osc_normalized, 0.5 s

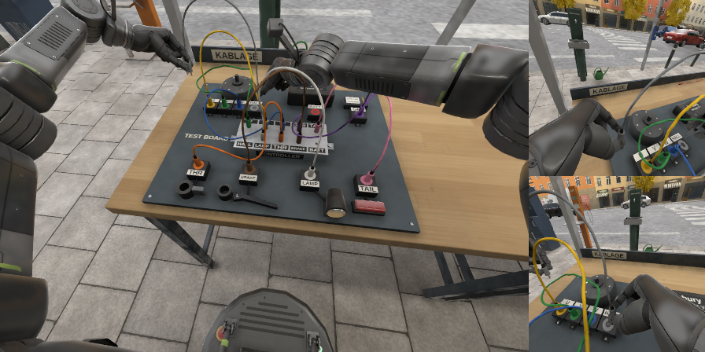R 669 93 89, 3 65 -76, 100 -2 2, 1, tips 14 35 125, 16 58 126, 7 44 65, -10 42 58, -21 41 53. L 712 312 129, -6 -67 -74, -100 9 0, 1, tips 14 -36 124, 16 -59 127, 7 -44 65, -10 -42 58, -22 -40 53. Base. Camera 150 12 420, 57 9 -82, 12 -99 -2

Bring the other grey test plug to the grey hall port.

[-0.051, 0.098, -0.017, 0.000, 0.000, 0.000, 1.00, 0.000, 0.000, 0.000, 0.000, 0.000, 0.000, 0.000, 0.000, 0.000, 0.000, 0.000, 0.000, 0.000, 0.000, 0.000, 0.000, 0.000, 0.000, 0.000, 0.000, 0.000, 1.00, 0.000, 0.000, 0.000, 0.000, 0.000, 0.000, 0.000, 0.000, 0.000, 0.000, 0.000, 0.000, 0.000, 0.000, 0.000, 0.000, 0.000, 0.000]
